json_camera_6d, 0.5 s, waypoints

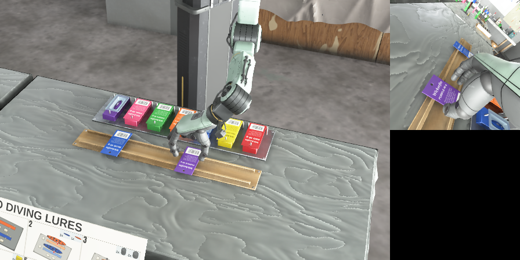R -18 72 1627, -5 77 63, -94 -25 22, 61, tips 19 16 148, 31 96 150, 8 97 150, -14 49 79. Base. Camera 1113, 2 -78 -62
{"arm": {"position": [-0.018, 0.072, 1.627], "rotation": [-0.326, 0.584, -0.743, -0.944, -0.245, 0.222], "gripper": 0.061, "thumb": [0.019, 0.016, 0.148], "index": [0.031, 0.096, 0.150], "middle": [0.008, 0.097, 0.150], "ring": [-0.014, 0.049, 0.079]}, "base": [0.000, 0.000, 0.000]}

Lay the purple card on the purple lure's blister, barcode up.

{"arm": {"position": [-0.018, 0.090, 1.641], "rotation": [-0.318, 0.581, -0.749, -0.947, -0.235, 0.220], "gripper": 0.062, "thumb": [0.019, 0.016, 0.148], "index": [0.031, 0.096, 0.150], "middle": [0.008, 0.097, 0.150], "ring": [-0.014, 0.049, 0.079]}, "base": [0.000, 0.000, 0.000]}
